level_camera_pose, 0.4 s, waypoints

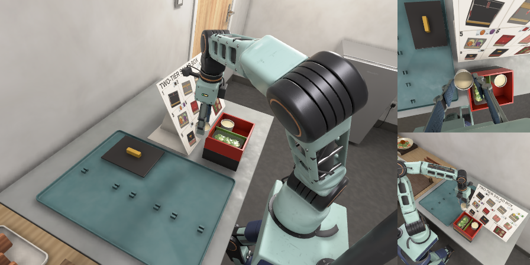R 77 482 628, 3 99 11, 28 -12 95, 52. Base. Camera 663, 8 64 76, 99 -12 0
R519620407503599511528488595052 B500500500

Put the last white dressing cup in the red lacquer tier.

R555620426505599512540487591043
